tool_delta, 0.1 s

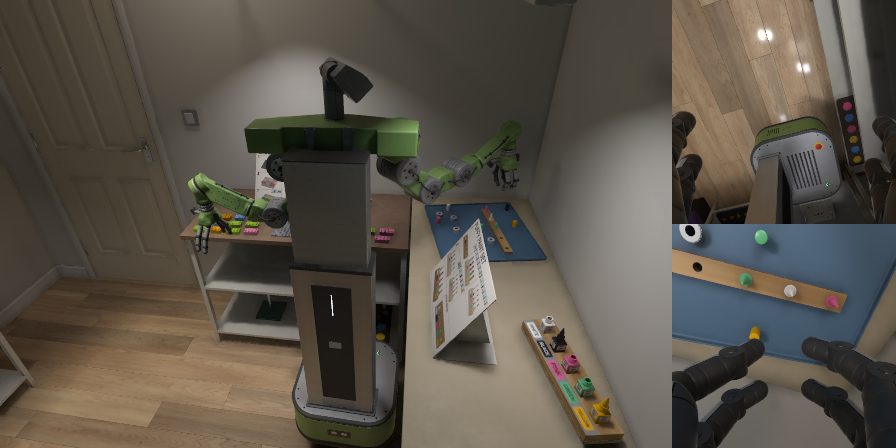R 689 854 1603, 11 99 8, -26 -5 97, 26, tips 18 -21 146, 18 21 147, -18 21 147, -18 -21 146. L -551 940 1398, 0 100 0, 48 0 88, 126, tips 18 74 147, 18 -74 147, -18 -74 147, -18 74 147. Base. Camera 1061, -3 54 84, 100 5 0

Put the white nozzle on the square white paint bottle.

R501498499500500500499t500500500i500500500m500500500r500500500 L499499500500500500500 B512502510
